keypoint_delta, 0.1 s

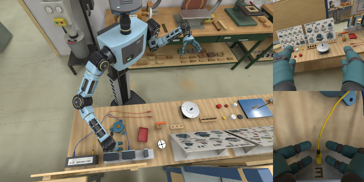R -153 1011 104, 0 100 0, 100 0 9, 26, tips 19 -21 109, 19 21 109, -19 21 109, -19 -21 109. L 441 689 770, 12 31 -94, -97 22 -5, 112, tips 19 66 131, 19 -66 131, -19 -66 131, -19 66 131. Base. Camera 1051, 1 86 51, 100 -1 0

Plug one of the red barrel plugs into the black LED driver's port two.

R518468545517498462506497472t500500500i500500500m500500500r500499500 L500500500 B500500500
